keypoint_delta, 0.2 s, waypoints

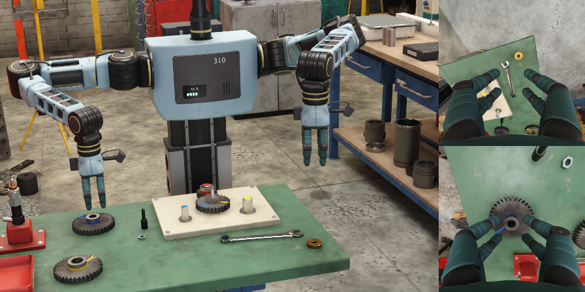R -356 717 1602, 1 100 1, 21 1 -98, 34, tips 19 -25 131, 19 25 131, -19 26 131, -19 -25 131. L 206 569 1484, 0 100 0, -7 0 -100, 37, tips 19 27 131, 19 -27 131, -19 -26 131, -19 27 131. Base. Camera 796, -1 34 94, 100 4 0

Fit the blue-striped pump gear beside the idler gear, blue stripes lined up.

R488510499499500504500500495t500500500i500500500m500500500r500499500 L500500500501500504500500495t500501499i500499499m500500500r500500500 B500500500
